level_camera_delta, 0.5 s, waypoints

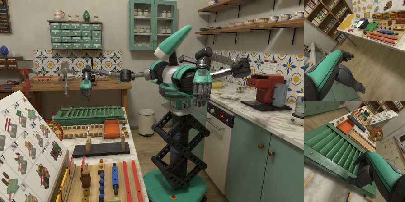R -445 388 1516, 0 100 -1, 20 -1 -98, 23, tips 16 20 124, 15 74 126, 6 43 70, -10 40 62, -21 39 55. L 202 236 923, -1 100 0, 20 1 98, 96, tips 15 12 123, 21 -106 124, 4 -106 125, -13 -107 122, -28 -104 102. Base. Camera 1366, 0 25 97, 100 -2 0

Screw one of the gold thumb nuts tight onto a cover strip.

R500497500500500500501t499498500i500502501m500501506r500500503l500500504 L500500500
